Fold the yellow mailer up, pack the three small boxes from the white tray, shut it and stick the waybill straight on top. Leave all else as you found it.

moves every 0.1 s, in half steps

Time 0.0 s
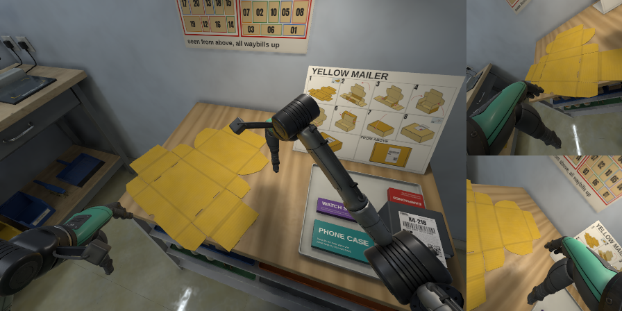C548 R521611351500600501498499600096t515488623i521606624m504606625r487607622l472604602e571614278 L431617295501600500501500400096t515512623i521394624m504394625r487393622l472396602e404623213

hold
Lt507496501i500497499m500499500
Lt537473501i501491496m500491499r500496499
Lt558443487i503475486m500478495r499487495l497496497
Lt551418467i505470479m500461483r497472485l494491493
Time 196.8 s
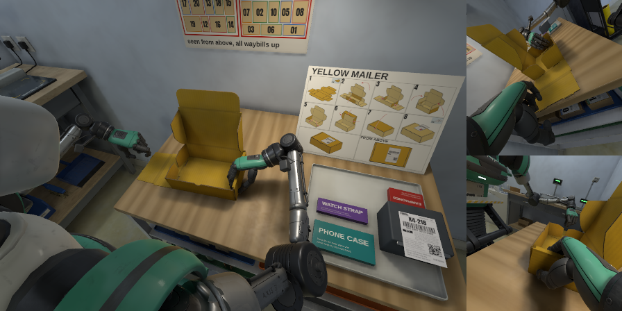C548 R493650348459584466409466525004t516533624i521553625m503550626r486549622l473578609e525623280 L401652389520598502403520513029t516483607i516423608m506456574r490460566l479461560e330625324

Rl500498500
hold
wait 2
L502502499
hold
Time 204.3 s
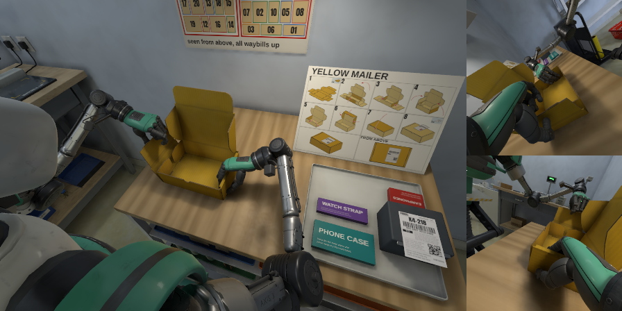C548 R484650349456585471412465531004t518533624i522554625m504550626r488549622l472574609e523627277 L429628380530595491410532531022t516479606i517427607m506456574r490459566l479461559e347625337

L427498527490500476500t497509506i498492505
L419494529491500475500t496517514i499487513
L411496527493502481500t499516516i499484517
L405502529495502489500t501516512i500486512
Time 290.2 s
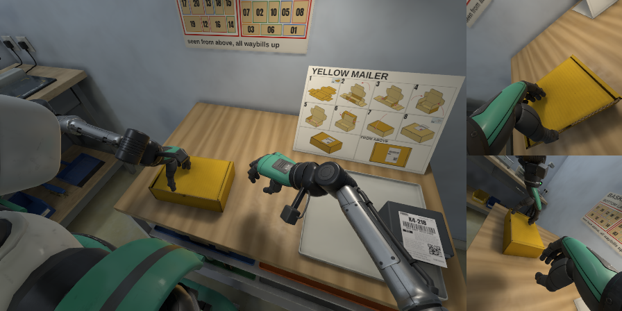C548 R514623333477594526435465568026t515526624i521567625m504567625r487568622l473570609e545573223 L452632348497599486473486405076t515499624i522408626m504408627r488406622l473409609e366580362

R564468474509532506500 L494474501496532498500t500494500i499509499m500509498r500511500l499505501
R566474473510532508500e469484442 L490482506496536498500t500488500i500504500m500502499l499500499
R569478474510532508500 L487484510498538497500t500499500m500502500r500500499l499495498
R567486472509532506500 L484486512498536497500t500491500i500505500m500503500r500502500l499498498e448492488
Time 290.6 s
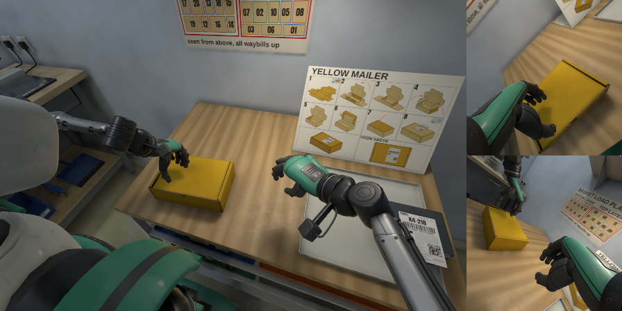C548 R528617328479590538455457578026t515526624i521567625m504567625r487568622l473570609e538569211 L450627349495599485450485414057t515487624i521416626m504415625r488416622l473418611e357579360

R567492468507532503500e465502451 L481488514498536497500t501480497i500514499m500508499e446492484
R566496466508532497500e464514449 L477488516498536497500t500501500i500501500m500501500r500502500l499499499
R565500464508532490500e460522447 L474490519496536498500i500496500l499499499
R563502461507532489500e458520451 L470492521496536498500
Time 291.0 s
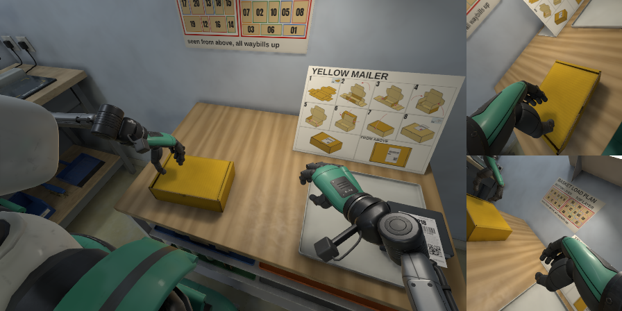C548 R542616321491588547473452584026t515526624i521567625m504567625r487568622l473570609e530571200 L445624353494599485430485431048t515483624i521421625m504419625r488417622l472415609e346578357

R563502458507534489500e455514455 L467494523496536498500i500497500
R566502454507534489500e455514458 L463494528498536497500
R566500452507532489500e454516460 L460496530498536497500
R566500447507532489500 L458498531498538497500
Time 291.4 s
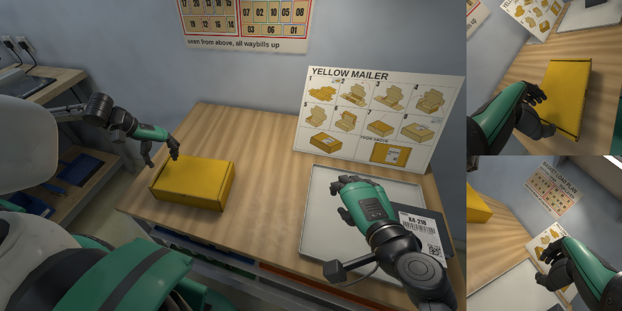C548 R557616311509585552490449585026t515526624i521567625m504567625r487568622l473570609e521574192 L438623358492599485414486452055t515488624i521418625m504418625r488417622l472415609e335578352

R565502445507532489500 L456500532498538497500
R567500444509534488500 L452496537498536497500
R567502442509534488500 L460500527499528498500
R570502438507534489500 L480500513499514498500
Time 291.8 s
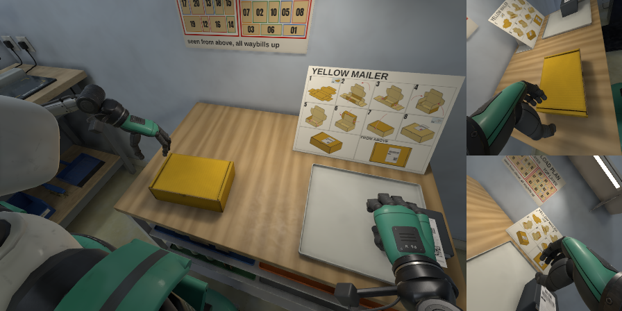C548 R571616299529580552506444583026t515526624i521567625m504567625r487568622l473570609e511578186 L429623365491599486404488474055t515488624i521418625m504418625r488417622l472415609e328579347

R570502435507532489500
R571504432507532489500
R570504431507534489500
R569502429507534489500
